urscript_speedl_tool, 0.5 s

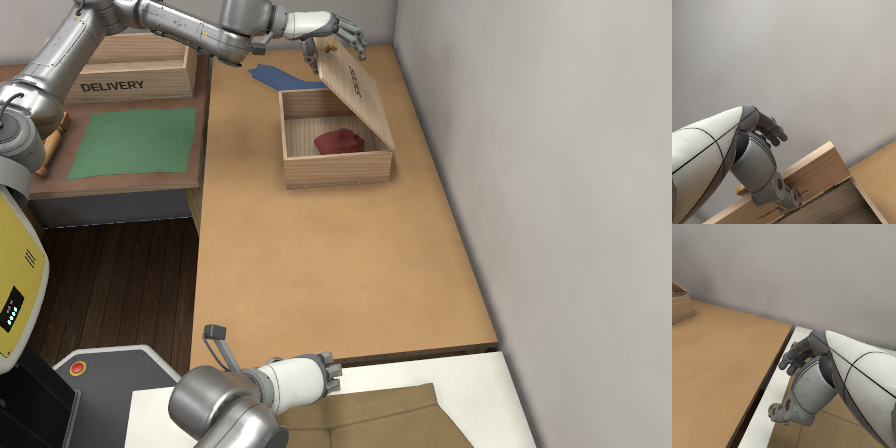R -53 766 348, -7 88 46, 99 0 15, 53, tips 13 16 134, 25 85 135, 6 85 135, -11 86 131. L 18 595 964, 51 86 6, -85 52 -10, 76, tips 11 -4 134, 25 -96 136, 7 -97 135, -12 -97 131. Base. Camera 1697, 1 76 65, 100 -1 0

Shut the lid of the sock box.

speedl(in_tool([0.000, 0.000, 0.000, 0.00, 0.00, 0.00]), a=5) # right
rq_move(124) # right
set_thumb([0.000, 0.000, 0.000]) # right
set_index([0.000, 0.000, 0.000]) # right
set_middle([0.000, 0.000, 0.000]) # right
set_ring([0.000, 0.000, 0.000]) # right
speedl(in_tool([0.000, 0.199, 0.061, 0.00, 0.00, 0.00]), a=5) # left
rq_move(71) # left
set_thumb([0.000, -0.002, 0.000]) # left
set_index([0.000, 0.000, 0.000]) # left
set_middle([0.000, 0.000, 0.000]) # left
set_ring([0.000, 0.000, 0.000]) # left
set_base([0.000, 0.000, 0.000])
